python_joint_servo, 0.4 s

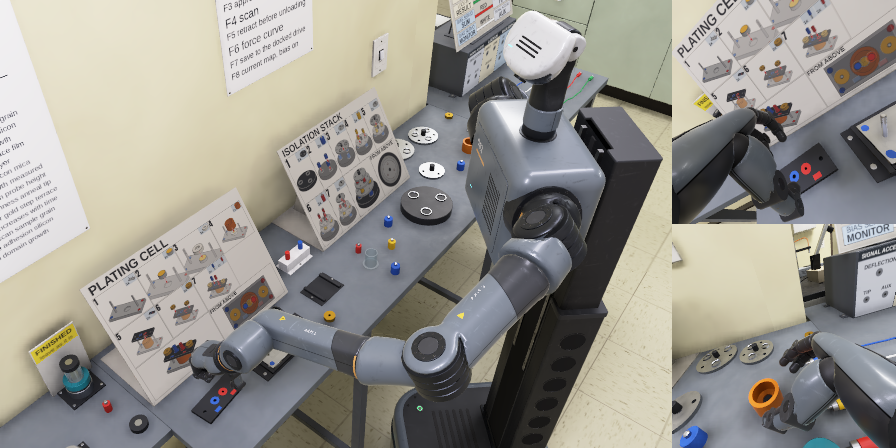R joints -46 33 79 42 112 -80 -34, -101 -706 53, 72 27 -64, 36 -93 0, 66, tips 17 6 124, 27 88 125, 6 89 124, -13 40 67. L joints 58 53 -73 80 76 -34 4, 684 183 73, 0 -1 -100, -80 61 -1, 38, tips 17 -9 115, 27 -84 116, 6 -44 74, -13 -40 67. Torso joints 754. Base. Camera 505 948 1167, -6 -74 -67, -100 8 0
right.servo_j([-0.807, 0.571, 1.387, 0.730, 1.949, -1.394, -0.591])
right.gripper.move(0.066)
right.move_thumb(0.017, 0.006, 0.124)
right.move_index(0.027, 0.088, 0.125)
right.move_middle(0.006, 0.089, 0.124)
right.move_ring(-0.013, 0.040, 0.067)
left.servo_j([1.008, 0.920, -1.278, 1.404, 1.324, -0.597, 0.070])
left.gripper.move(0.038)
left.move_thumb(0.017, -0.009, 0.115)
left.move_index(0.027, -0.084, 0.116)
left.move_middle(0.006, -0.044, 0.074)
left.move_ring(-0.013, -0.040, 0.067)
torso.move(0.754)
base.move(0.000, 0.000, 0.000)

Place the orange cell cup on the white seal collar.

right.servo_j([-0.807, 0.570, 1.387, 0.732, 1.950, -1.393, -0.590])
right.move_thumb(0.017, 0.005, 0.124)
right.move_ring(-0.013, 0.041, 0.067)
left.servo_j([0.956, 0.856, -1.295, 1.320, 1.139, -0.540, 0.277])
left.move_thumb(0.018, -0.010, 0.114)
left.move_index(0.028, -0.084, 0.117)
left.move_middle(0.006, -0.044, 0.075)
left.move_ring(-0.013, -0.040, 0.066)
